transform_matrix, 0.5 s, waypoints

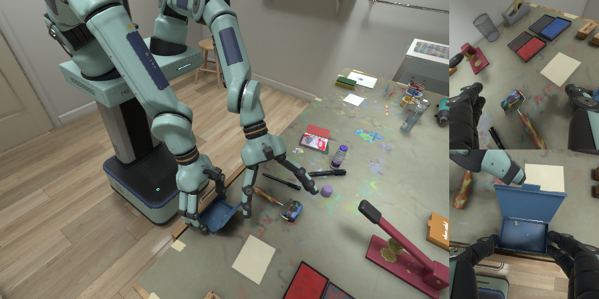R 711 -303 789, 37 3 -93, 9 -100 0, 91, tips 0 -60 177, 15 54 178, -15 54 178. L 859 -200 859, 62 -19 -76, -56 -79 -25, 152, tips 0 92 177, 15 -91 178, -15 -91 178. Camera 956 -590 1371, -43 60 -68, 79 61 4
right matrix: 0.924 0.094 0.370 0.711 0.089 -0.996 0.032 -0.303 0.371 0.003 -0.928 0.789; gripper: 0.091; thumb: 0.000 -0.060 0.177; index: 0.015 0.054 0.178; middle: -0.015 0.054 0.178
left matrix: 0.558 -0.556 0.616 0.859 -0.576 -0.794 -0.195 -0.200 0.597 -0.246 -0.764 0.859; gripper: 0.152; thumb: 0.000 0.092 0.177; index: 0.015 -0.091 0.178; middle: -0.015 -0.091 0.178

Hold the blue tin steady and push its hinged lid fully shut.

right matrix: 0.924 0.094 0.370 0.711 0.088 -0.996 0.034 -0.302 0.371 0.001 -0.929 0.788; gripper: 0.075; thumb: 0.000 -0.052 0.176; index: 0.015 0.047 0.178; middle: -0.015 0.047 0.178
left matrix: 0.566 -0.568 0.598 0.843 -0.590 -0.785 -0.187 -0.202 0.576 -0.247 -0.779 0.858
